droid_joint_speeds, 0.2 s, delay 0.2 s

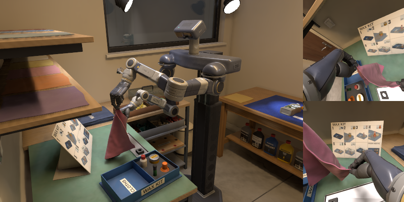R joints 43 -2 -47 123 2 -65 46, 482 -137 974, 40 51 -76, 85 -52 9, 0, tips 14 41 125, 24 47 124, 5 49 126, -10 43 56, -22 42 51. L joints 6 100 -77 78 59 -99 79, 550 -17 1146, 0 0 -100, -98 -22 0, 0, tips 17 -50 121, 24 -54 125, 6 -52 125, -10 -43 56, -22 -42 51. Torso joints 617. Base. Camera 955 988 1576, -49 -80 -35, -85 53 -3

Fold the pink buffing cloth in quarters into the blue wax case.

[0.12, 0.64, 0.16, -0.11, 0.68, -0.50, -0.37, 1.00, 0.000, 0.000, 0.000, 0.000, 0.000, 0.000, 0.000, 0.000, 0.000, 0.000, 0.000, 0.000, 0.000, 0.000, 0.000, 0.23, -0.13, 0.05, 0.23, 0.02, 0.30, -0.45, 1.00, 0.000, 0.000, 0.000, 0.000, 0.000, 0.000, 0.000, 0.000, 0.000, 0.000, 0.000, 0.000, 0.000, 0.000, 0.000, 0.000, 0.000, 0.000, 0.00]
